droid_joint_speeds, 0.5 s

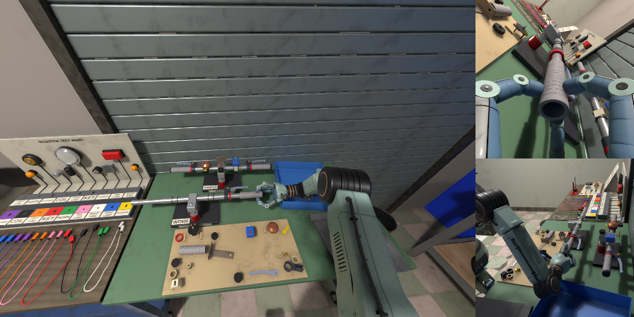R joints 14 65 76 76 96 -81, 536 107 113, -2 100 -7, 93 5 37, 27, tips 0 -23 131, 21 7 132, -14 13 130. Torso joints 279. Base. Camera 58 206 740, 77 -2 -64, -3 -100 0

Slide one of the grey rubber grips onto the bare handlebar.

[-0.01, 0.00, 0.02, 0.02, -0.01, 1.61, 0.92, 0.000, 0.000, 0.000, -0.002, 0.002, 0.000, 0.000, -0.006, 0.000, 0.000, 0.000, 0.000, 0.000]
